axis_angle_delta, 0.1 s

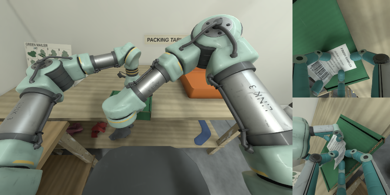R 460 62 102, 76 -3 -65, -65 2 -76, 22, tips 0 -16 146, 16 9 147, -18 12 148. L 536 67 75, 0 0 -100, 100 -3 0, 51, tips 0 32 132, 28 -20 133, -30 -17 133. Base. Head 0 42. Camera 109 0 457, 74 0 -67, 0 -100 0

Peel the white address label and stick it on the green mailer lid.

right position: -4.0 -1.2 2.1; rotation: 0.39 -0.13 0.91 0.3; gripper: 2.2; thumb: 0.0 -0.1 -0.1; index: -0.1 0.0 0.0; middle: -0.3 -0.2 -0.1
left position: 0.1 0.2 -0.7; rotation: -0.27 0.73 -0.62 0.1; gripper: 5.5; thumb: 0.0 0.2 0.1; index: 0.1 0.0 0.2; middle: -0.2 -0.1 0.2
base: 0.0 0.0 0.0
head: 0.2 0.0
